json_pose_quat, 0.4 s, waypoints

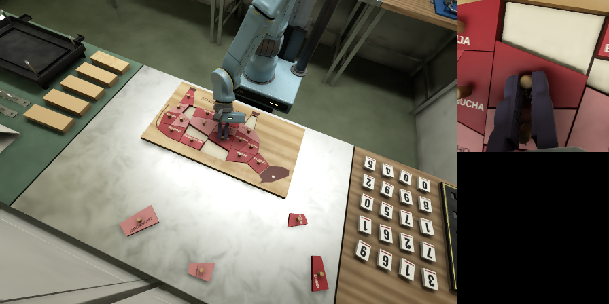R 547 -3 41, 59 24 -77, 38 -93 0, 10. Base. Camera 960 121 697, -48 -10 -87, -38 92 10
{"arm": {"position": [0.547, -0.003, 0.041], "rotation": [0.066, -0.923, -0.179, -0.333], "gripper": 0.010}, "base": [0.000, 0.000, 0.000]}

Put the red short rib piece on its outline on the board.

{"arm": {"rotation": [0.068, -0.923, -0.183, -0.332], "gripper": 0.020}}
